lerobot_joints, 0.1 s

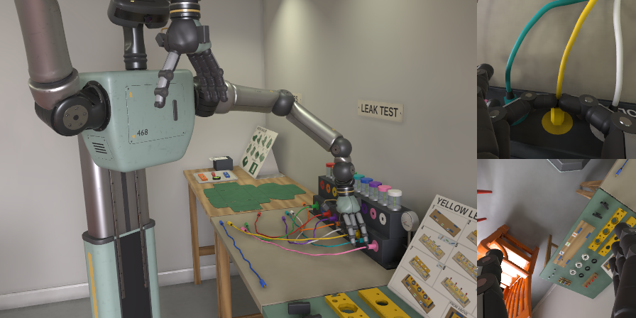R joints 160 21 -130 100 -77 60 61, 456 -166 583, 0 0 -100, 0 100 0, 126, tips 0 -75 145, 23 74 147, 0 74 147, -23 74 147. L joints 56 81 -89 83 -48 3 54, 423 575 45, 15 -8 -98, -78 60 -17, 1, tips 0 11 128, 23 -78 145, 0 -7 130, -23 -77 145. Torso joints 839. Base. Camera 1112 -753 628, -66 73 -20, 75 66 -4
{"right_j1.pos": 159.8, "right_j2.pos": 21.4, "right_j3.pos": -130.1, "right_j4.pos": 99.8, "right_j5.pos": -77.2, "right_j6.pos": 60.3, "right_j7.pos": 61.4, "right_grip.pos": 100, "right_thumb_x.pos": 0.0, "right_thumb_y.pos": -75.3, "right_thumb_z.pos": 145.1, "right_index_x.pos": 23.0, "right_index_y.pos": 73.6, "right_index_z.pos": 146.7, "right_middle_x.pos": 0.0, "right_middle_y.pos": 73.6, "right_middle_z.pos": 146.7, "right_ring_x.pos": -23.0, "right_ring_y.pos": 73.6, "right_ring_z.pos": 146.7, "left_j1.pos": 56.0, "left_j2.pos": 81.2, "left_j3.pos": -89.4, "left_j4.pos": 83.3, "left_j5.pos": -47.7, "left_j6.pos": 3.2, "left_j7.pos": 54.5, "left_grip.pos": 0, "left_thumb_x.pos": 0.0, "left_thumb_y.pos": 11.5, "left_thumb_z.pos": 128.4, "left_index_x.pos": 23.0, "left_index_y.pos": -78.3, "left_index_z.pos": 144.9, "left_middle_x.pos": 0.0, "left_middle_y.pos": -6.8, "left_middle_z.pos": 130.2, "left_ring_x.pos": -23.0, "left_ring_y.pos": -77.4, "left_ring_z.pos": 145.1, "t1.pos": 838.5, "forward.pos": 0.0, "left.pos": 0.0, "turn_left.pos": 0.0}

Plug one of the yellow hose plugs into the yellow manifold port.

{"right_j1.pos": 159.8, "right_j2.pos": 21.4, "right_j3.pos": -130.0, "right_j4.pos": 99.9, "right_j5.pos": -77.2, "right_j6.pos": 60.3, "right_j7.pos": 61.5, "right_grip.pos": 100, "right_thumb_x.pos": 0.0, "right_thumb_y.pos": -75.3, "right_thumb_z.pos": 145.1, "right_index_x.pos": 23.0, "right_index_y.pos": 73.6, "right_index_z.pos": 146.8, "right_middle_x.pos": 0.0, "right_middle_y.pos": 73.6, "right_middle_z.pos": 146.8, "right_ring_x.pos": -23.0, "right_ring_y.pos": 73.6, "right_ring_z.pos": 146.8, "left_j1.pos": 55.8, "left_j2.pos": 81.5, "left_j3.pos": -89.3, "left_j4.pos": 84.1, "left_j5.pos": -47.2, "left_j6.pos": 2.8, "left_j7.pos": 54.7, "left_grip.pos": 0, "left_thumb_x.pos": 0.0, "left_thumb_y.pos": 2.0, "left_thumb_z.pos": 122.9, "left_index_x.pos": 23.0, "left_index_y.pos": -80.3, "left_index_z.pos": 143.4, "left_middle_x.pos": 0.0, "left_middle_y.pos": 7.7, "left_middle_z.pos": 120.7, "left_ring_x.pos": -23.0, "left_ring_y.pos": -80.4, "left_ring_z.pos": 143.6, "t1.pos": 838.5, "forward.pos": 0.3, "left.pos": 0.3, "turn_left.pos": 0.0}
